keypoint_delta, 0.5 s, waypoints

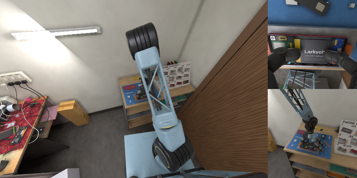R 116 818 622, 0 100 0, 96 0 27, 45, tips 0 -36 157, 30 124 157, 0 32 159, -30 125 157. Camera 851, 0 75 66, 100 0 0

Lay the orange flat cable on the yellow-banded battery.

R502480495496500499505500501t500500501i500500500m500502501r500500500
